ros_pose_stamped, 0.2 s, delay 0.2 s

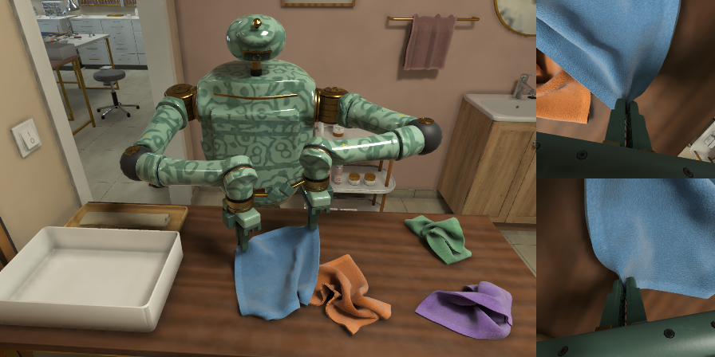R 472 -6 74, 1 1 -100, 80 61 1, 4. L 403 176 94, 1 0 -100, -97 -25 -1, 4. Base. Camera 1161 100 686, -86 -5 -51, -6 100 0
right_pose: {position: {x: 0.4721, y: -0.0062, z: 0.0736}, orientation: {x: 0.444, y: 0.896, z: 0.006, w: 0.001}}
right_gripper: {position: 0.0041}
left_pose: {position: {x: 0.4035, y: 0.1764, z: 0.0937}, orientation: {x: -0.790, y: 0.613, z: -0.001, w: 0.004}}
left_gripper: {position: 0.0039}
base: {forward: 0.0000, left: 0.0000, turn_left: 0.000}

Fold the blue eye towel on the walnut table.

right_pose: {position: {x: 0.4587, y: -0.0345, z: 0.1274}, orientation: {x: 0.537, y: 0.843, z: 0.016, w: 0.019}}
right_gripper: {position: 0.0032}
left_pose: {position: {x: 0.4121, y: 0.1564, z: 0.1407}, orientation: {x: -0.767, y: 0.641, z: -0.019, w: 0.020}}
left_gripper: {position: 0.0025}
base: {forward: 0.0002, left: 0.0000, turn_left: 0.000}
